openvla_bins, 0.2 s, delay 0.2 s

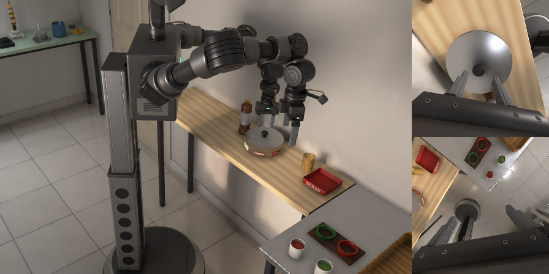R 273 -17 1349, -4 84 54, 0 54 -84, 110. L 292 -60 2041, -3 84 54, -100 -4 0, 54. Base. Camera 1185, 4 -84 -54

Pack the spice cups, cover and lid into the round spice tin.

128 128 128 128 128 128 255 103 116 124 128 128 128 185 128 128 128
